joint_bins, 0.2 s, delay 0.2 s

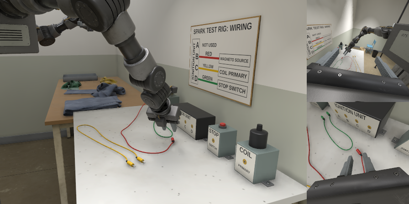R joints 47 82 -98 93 -1 4 -106, 447 -552 75, 60 25 -76, 38 -92 0, 31. L joints 69 35 -48 96 -55 46 -120, 494 58 494, -33 -94 -9, -94 34 -5, 110. Torso joints 899. Base. Camera -163 -1102 383, 67 70 -25, 72 -69 0

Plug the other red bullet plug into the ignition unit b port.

128 113 123 107 131 139 124 71 128 128 129 129 128 128 129 255 128 128 128 128
